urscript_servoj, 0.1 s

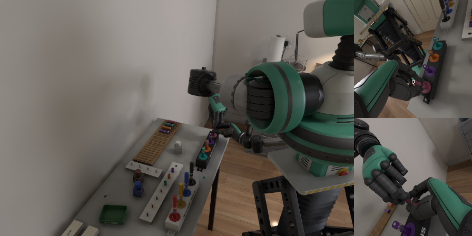R joints 26 9 -75 74 111 40 7, 468 162 73, 45 87 -21, 89 -46 1, 6, tips 17 34 124, 26 54 125, 6 56 124, -11 43 56, -22 41 51. L joints 81 22 -102 52 116 -98 -140, 472 165 109, -1 0 -100, 98 21 -1, 9, tips 17 -37 123, 25 -62 126, 6 -59 124, -10 -43 56, -22 -41 51. Torso joints 322. Base. Camera -552 608 840, 82 -20 -54, -24 -97 0
servoj([0.4605, 0.1500, -1.3098, 1.2849, 1.9375, 0.6997, 0.1154]) # right
rq_move(238) # right
set_thumb([0.017, 0.034, 0.124]) # right
set_index([0.026, 0.054, 0.125]) # right
set_middle([0.006, 0.056, 0.124]) # right
set_ring([-0.011, 0.043, 0.056]) # right
set_little([-0.022, 0.041, 0.051]) # right
servoj([1.4050, 0.3834, -1.7847, 0.9014, 2.0197, -1.7122, -2.4472]) # left
rq_move(232) # left
set_thumb([0.017, -0.037, 0.123]) # left
set_index([0.025, -0.062, 0.126]) # left
set_middle([0.006, -0.059, 0.124]) # left
set_ring([-0.010, -0.043, 0.056]) # left
set_little([-0.022, -0.041, 0.051]) # left
set_torso([0.322])
set_base([0.000, 0.000, 0.0000])

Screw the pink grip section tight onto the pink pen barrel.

servoj([0.4597, 0.1500, -1.3108, 1.2840, 1.9322, 0.7007, 0.1218]) # right
rq_move(255) # right
set_thumb([0.022, 0.062, 0.111]) # right
set_index([0.019, 0.035, 0.116]) # right
set_middle([0.006, 0.047, 0.120]) # right
set_little([-0.021, 0.041, 0.052]) # right
servoj([1.3808, 0.5568, -1.7270, 1.0485, 2.1375, -1.4960, -2.0551]) # left
rq_move(201) # left
set_thumb([0.016, -0.030, 0.124]) # left
set_index([0.024, -0.066, 0.125]) # left
set_middle([0.007, -0.065, 0.125]) # left
set_ring([-0.010, -0.039, 0.061]) # left
set_little([-0.021, -0.039, 0.057]) # left
set_base([0.000, 0.000, -0.0001])
